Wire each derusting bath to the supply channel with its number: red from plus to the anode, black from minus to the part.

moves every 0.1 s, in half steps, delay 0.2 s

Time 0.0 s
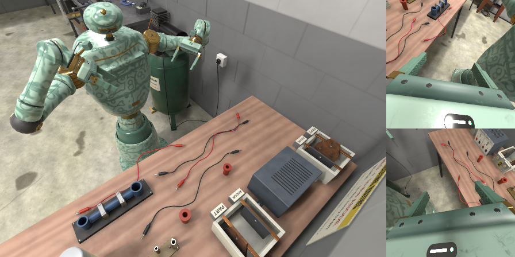C549 R425622412573567510533477408110e346638376 L488642476452559435418496557110e512656567

hold
R499494502e493490502 L499494502
R498480503e482472507 L499480502e497474508
R495462504e477454510 L498462503e494454508
R495448504498500499500e479444511 L496448502498500499500e494446505
R499442502e484438511 L496442502e496442502
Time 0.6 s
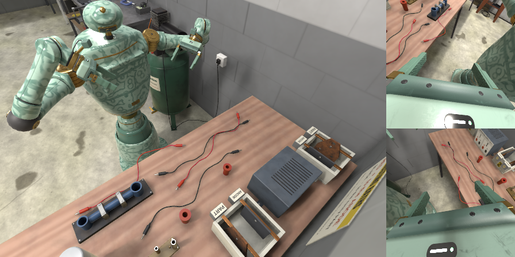C549 R425619412573567510533477408110e345636377 L488639476452559435418496557110e511654567

R501452498e491450508 L499454502e496452502
R501464498e491462506 L503464500e494460501
R500464500e490460507 L501464498e494458501
R500464500e490460507 L500464500e495458504
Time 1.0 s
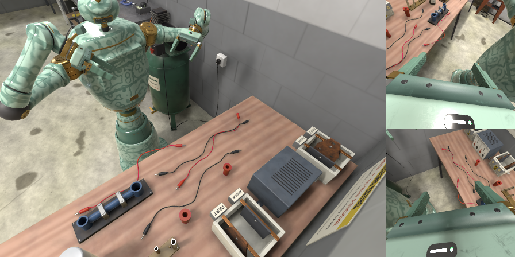C549 R424607412574567509533476409110e341622379 L488627476452558434418497557110e510640568

R500474500e487466508 L500474500e494462505
R501490498e488480506 L501490498502500501500e495476504
hold
hold
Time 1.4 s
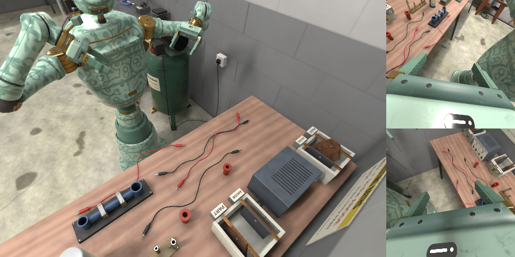C549 R425602412574567509533476409110e339615380 L488622476452558435418496557110e509634569

hold
hold
R499498502
B501501500
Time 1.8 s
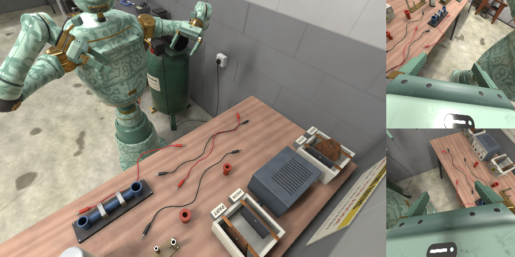C549 R425602412574567509533477409110e338615380 L488622476452559435418496557110e509633569

R500500500502500501500 B504503499
B507506498
B509508497
B511510497
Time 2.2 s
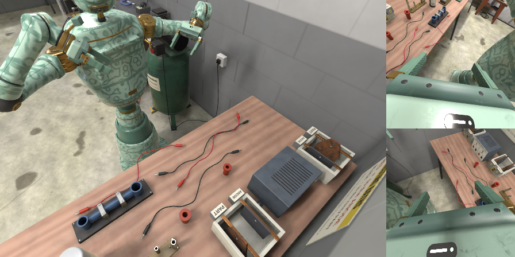C549 R426602411573567510533477408110e340615380 L489622475452559435418496557110e511633569

R499498502 B513512497
B516514496
B518515495
B520517494
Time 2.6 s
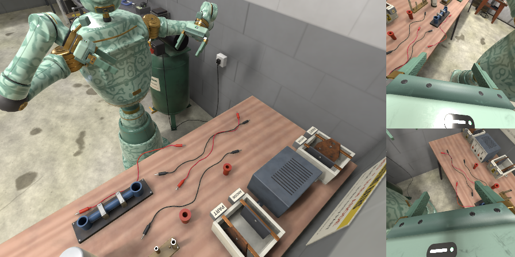C549 R432602411573567509532477408110e346615381 L497622474451559436419496558110e519633567

B522519494
B524520494
B526522493
B527523493
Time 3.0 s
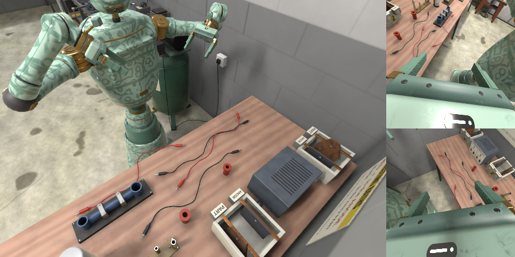C549 R443602410574567507530477407110e356615381 L508622472450559436420496560110e532633564

B528524492
B528524492
B530526492
B531526492
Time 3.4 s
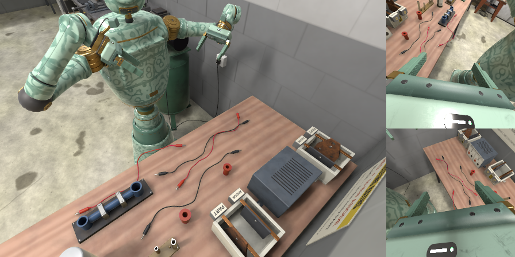C549 R457602407574567506528477407110e369615381 L523622468448559438421496562110e549633560

B532527492
B532528491
B531527491
B532527491
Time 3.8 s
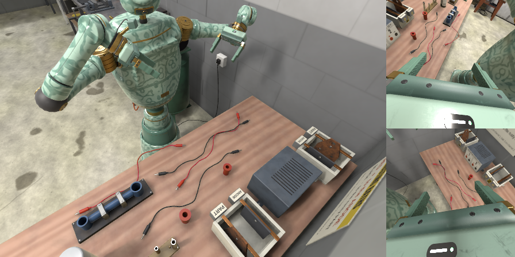C549 R472602405574567504526477406110e384615381 L540622464447559439423496563110e568633555

B531526492
B530526492
B529526492
B529525492
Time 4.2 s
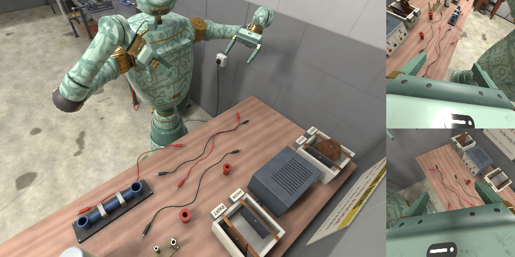C549 R487602402574567502523477405110e398615380 L557622459445559440424496565110e587633550

B528524493
B527523493
B525521493
B523520494
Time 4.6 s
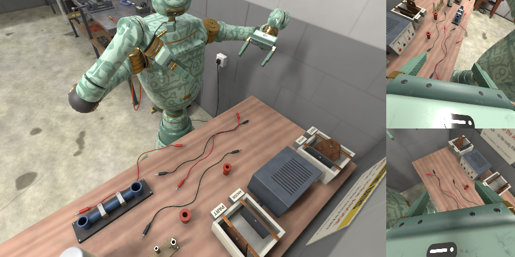C549 R499602399574567501521477405110e408615379 L570622455444559441426496567110e600633546

B522519494
B520517494
B517515495
B515513496
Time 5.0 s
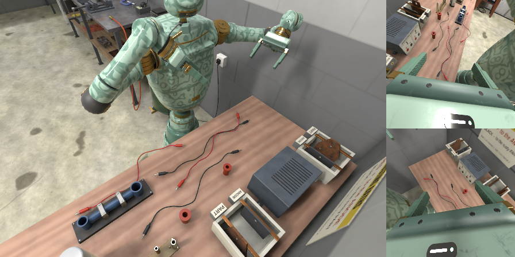C549 R511602396574567499519477405110e421615378 L583622451443558443427496568110e617633540

B513511497
B511509497
B508507498
B506505499
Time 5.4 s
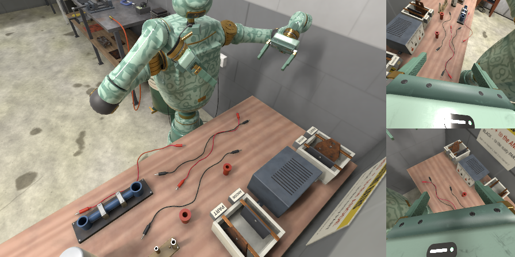C549 R518602395574567498518477404110e427615377 L590622448442558443428496569110e625633537

hold
hold
hold
hold
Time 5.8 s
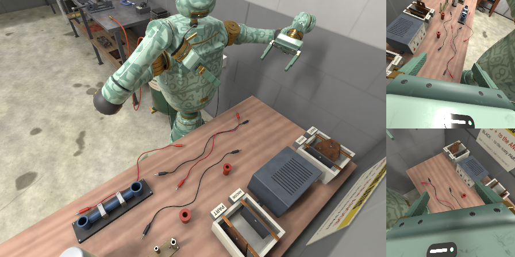C549 R519602394574567498518477404110e429615377 L592622448442558443428496569110e627633537

hold
hold
R497510488503500500460 L501504506500498507460
R492520474507502500460 L502508511501498516460
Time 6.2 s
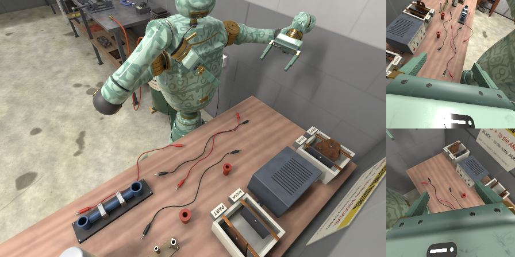C549 R519602394574567498518477404110e429615377 L592622448442559443428496569110e627633537

R490532460512504501460 L504512518501496526460
R487540450516504502460 L506514522500494533460
R482550444517504501462 L507516523501492536500
R479556441518504499500 L508516519501488536500
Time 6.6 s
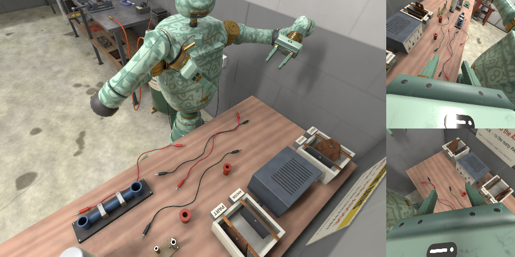C549 R517609386573568502516486402038e423620379 L593624451435548441428483567029e625636544

R475560443520504497500 L508516513502486534500
R472562444521502496500 L507516510505484534500
R475558451523502490500 L506516505507482533500
R478554456525504487500 L508518499507482533500
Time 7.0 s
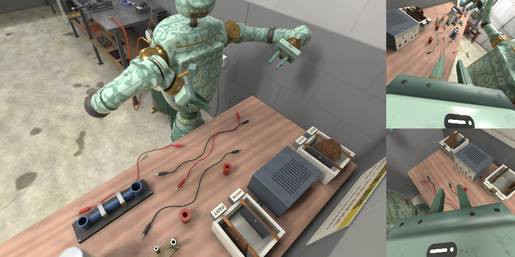C549 R512621374575565511514500401030e413625385 L595628454431531435428463559030e621637556

R485544464523504483500 L508522493509480532500
R491534468522504481500 L506526489510480530500
R499526472520508480500 L502528484510478530500
R502522471519510479500 L502528481510478530500
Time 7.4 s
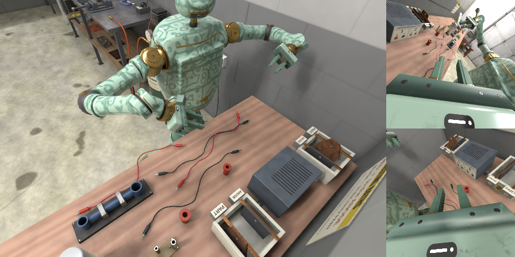C549 R509631366582555519513514402030e407627389 L596632453434521428431445547030e618636561

R505520471519514479500 L500528480511478528500
R506520472519516482500 L499528479509478527500
R509524472518518483500 L499528479508478529500
R509530472518520483500 L500526477507478530500
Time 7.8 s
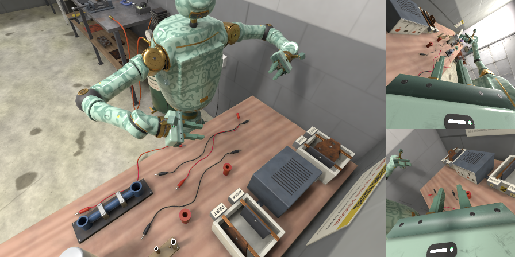C549 R510635360590538518508526404030e404627392 L596638449443513419438428532030e616637564

R509534472518522486500 L500522477505478529500
R509538472517522491500 L498520476505478529500
R509544474518522493500 L498516476504478531500
R510548477519524495500 L501512476501476531500
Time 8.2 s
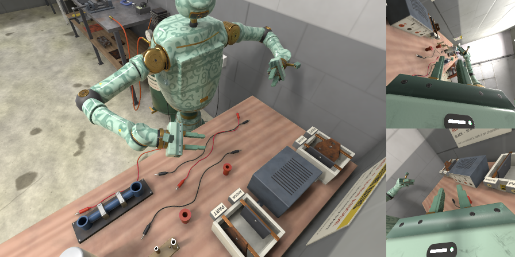C549 R512642353596526509498539408030e402629393 L596644444455506411452414519030e615641565

R509554482519526495500 L504510475500476530500
R508556486518524496500 L505508476500478530500
R509558492518524499500 L505506476500478530500
R511556496518526499500 L508504476500478533500
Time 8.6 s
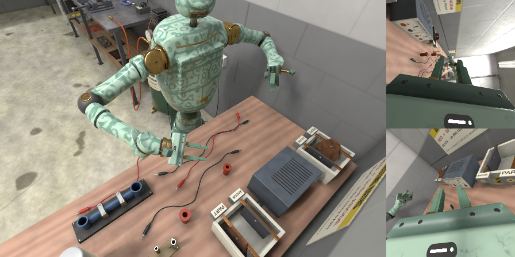C549 R514655348597521493483553417030e403633394 L597647438472498404473404510030e613649563

R508554499517526501500 L509504474500478533500
R509552502517526501500 L511506476500478530500
R509546504517526501500 L511506476501478528500
R509540504517526498500 L513508477501478531500
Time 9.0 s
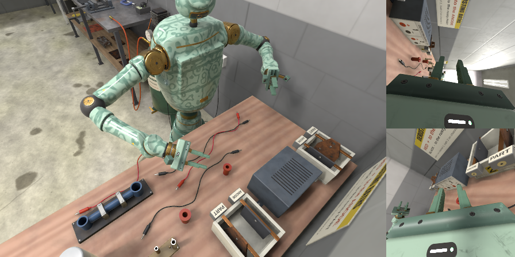C549 R516667347595523478468564430030e403637394 L599649432489493401495400508030e613655558

R509532504515526496500 L514510475506480532500
R508526506515526496500 L514514475507480530500
R506516502514526495500 L513518477511480528500
R506510499512528497500 L510524477514480528500
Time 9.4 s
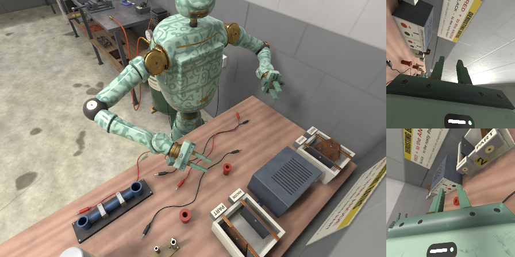C549 R518674348590524465459572444030e404640394 L602650427504495400514401506030e613659554

R502504497512528497500e508518499 L509528479518480529500
R501502496512528497500 L506530482519482527500
R498502496514528498500 L502532487523484525500
R496498495514528498500 L498532489526486525500
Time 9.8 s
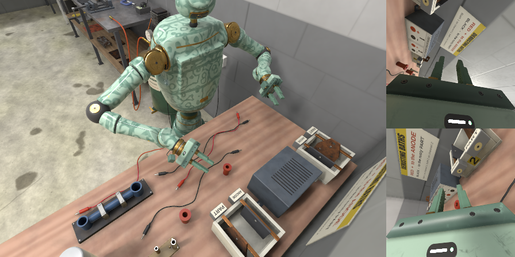C549 R519676348581526448450578463030e407644394 L604657422520511403538407498030e614664543

R494500495514526501500 L495534494527488523500
R492502494515526504500 L491534498529490522500
R491504496515526506500 L488530506531492519500
R487504498517524508500 L484526511533492520500
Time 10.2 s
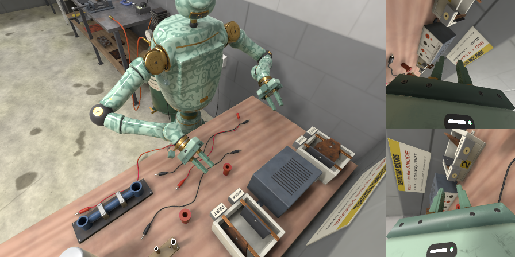C549 R518676347571532437445581480030e409647393 L603664420525531408552416486030e615665537

R486506499518522509500 L481524515533492520500
R484508501519522512500 L475520519533492520500
R485512506518520516500 L472518524534492518500
R486514509519516517500 L469516527534492518500
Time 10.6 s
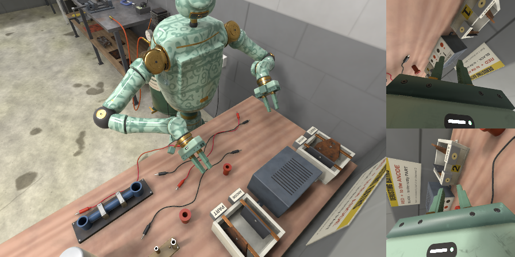C549 R515678346555546430438578503030e413649391 L599670423523557422567432470030e616664526

R484516511520512520500 L465516526533490520500
R483514512520510520500 L460516523531488519500
R481516515520508520500 L457522517531488519500
R482516517520508523500 L454530515534490518500
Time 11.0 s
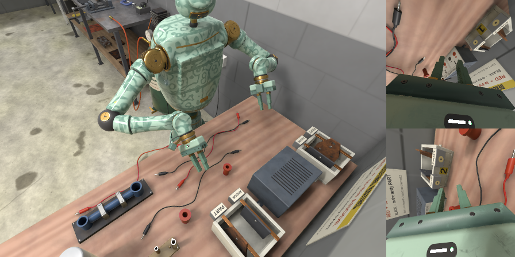C549 R512681348542561433430569518030e417650389 L592673428519575437576448462030e617661519

R482516517521506526500 L451536515535492517500
R482514517519504525500 L454538515535492514500
R481516515519504525500 L455538516536492512500
R479518514519504525500 L455538519538492509500
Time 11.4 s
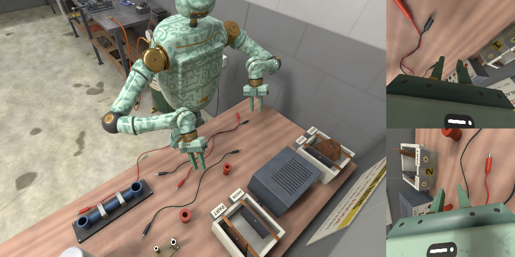C549 R509684351527576441421552531030e421651386 L582679431513590458585468457030e617658507

R479518511519506525500 L460540523538494506500
R477518507516508525500 L465538523536494505500
R475520503516510525500 L472534527538492503500
R473522499515512524500 L478528529537490501500
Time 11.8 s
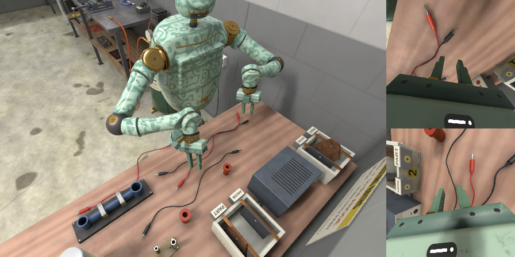C549 R503689354508588453414530542030e428651383 L572689436509599489589487456030e615651493

R472524497510514523500 L481526531537490498500e486480462
R472524494507514523500 L484524531535490497500
R475520493505514519500 L489520527534490495500
R479516491502512514500 L495514526530488493500
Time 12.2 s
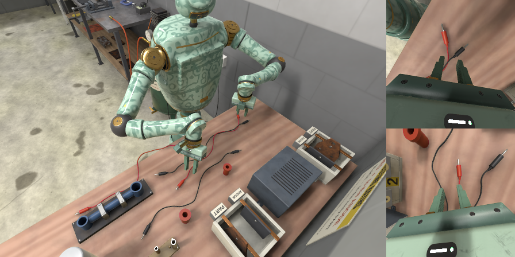C549 R497694353488591461415511552030e433650382 L568695442510598517592498461030e613646485

R485512494500508510500 L499508522522490494500
R490508497501506508500 L498504516516494495500
R493504500501504506500 L499504512512496497500
R494502498500504503500 L500502507507496498500
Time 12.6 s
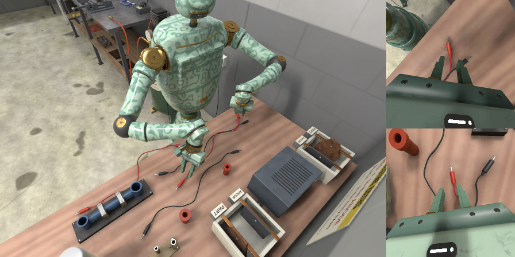C549 R494697352478591464418503557030e434651381 L567697446512593534594500467030e611642480

R496502499500502503500 L499502504504498498500
R497500500500502503500 L498500503503500500500
L499500502
hold
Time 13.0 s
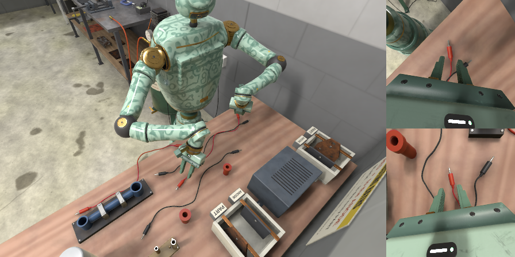C549 R493698352475590465419500559030e435650381 L567698448513591539595500469030e610641478

R500500500
hold
R498502499 L500502503500500500509
R490514493 L500516510500498500500
R482528487 L501532518
R481534485 L501538521e502540524
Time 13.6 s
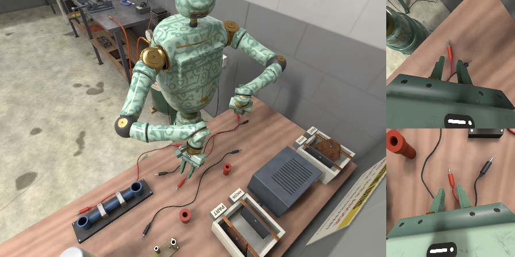C549 R493698351474590465420500560030e436650381 L567698448512591539595500469035e610641478

R482534487498498499500 L504538521
R487534488 L504536518
R491530488 L504532515
R493522492 L503524510
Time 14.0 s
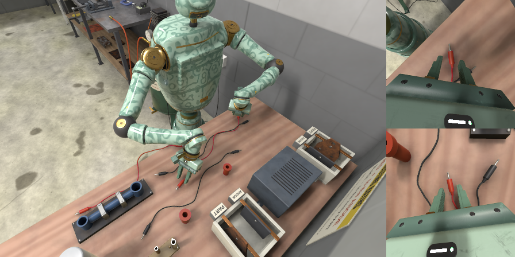C549 R489706348475590464419501559030e432654383 L568707452512591539595500470039e610650483

R496514495 L501514506
L501512506
R497508498502500501470 L502512504500500500461
hold
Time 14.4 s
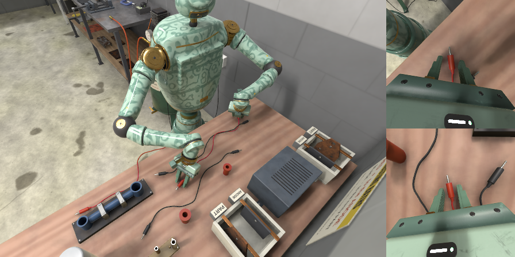C549 R488709346475590464419501559030e432655384 L568710454512591539595500470039e610651485

hold
R497508498499500502500
hold
hold
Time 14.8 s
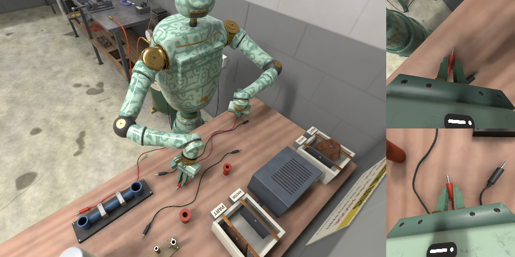C549 R488709346475590465419501559013e432655384 L568710454512592538595501470013e610652485

R497504498 L502508504
R498486499 L502490504
R499464502 L503468502
R508440516500492500500 L503444500500508500500
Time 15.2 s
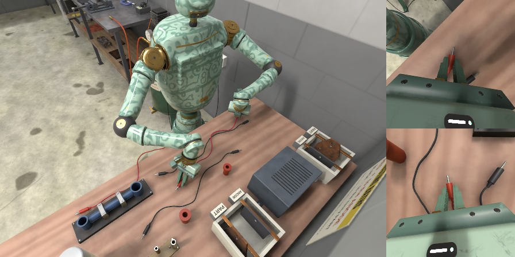C549 R488709346475590464419501559013e432654384 L568710454512591539595501470013e611651485

R514430531500484500500 L500432500500518500500e509450484
R520430540500480500500 L501430498501524498500e506442479
R523436543500478500500 L502434497501526498500e502426474
R521448536502480501500 L502446497503524500500
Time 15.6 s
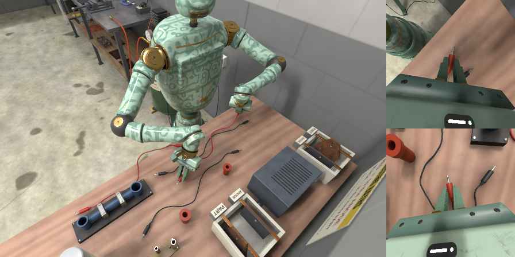C549 R490697350478590462415501552013e431649381 L569698454515592537592500461013e613640482

R514462528502486501500 L498460499502518501500
R510476520500490500500 L500474500500510500500
R508484513500494500500 L501482498500506500500
R504488508500496500500 L500490500500504500500e498480496
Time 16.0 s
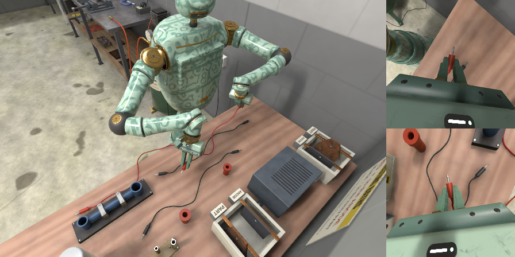C549 R494687357482590459409501541013e432645380 L569688453521591535585501447013e613630479

R502492504 L500494500500504500500e498480496
R500496503 L500496500
hold
hold
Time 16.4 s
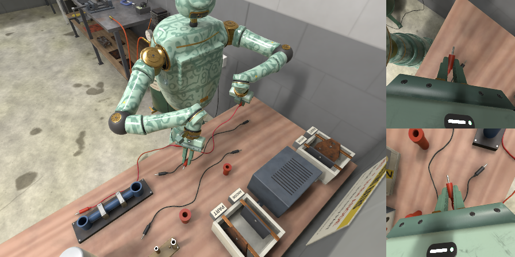C549 R495685359483590459408501539013e432644379 L569686453522591534583500445013e613627478

R511498508501496498500 L506498495498506499500
R524498515502492497500 L513498490496512499500
R536498525501488496500 L522500484494520501500
R547498531499486494500 L530500477493528500500
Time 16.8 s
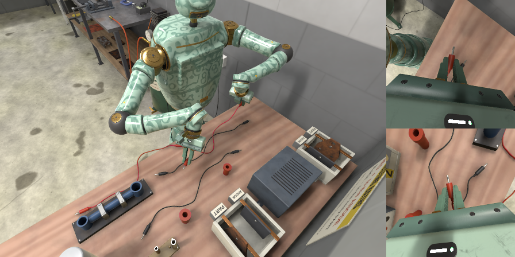C549 R496684359484590459407501538013e433644379 L569685453523591534582500443013e613626478

R558498539500482493500e541520496 L535498474491532498500e509500512
R565498544502480491500e547524498 L536498472491536498500
R568498546502478491500e550524500 L536498472491536498500
R571496546502478491500 L536498469490536500500
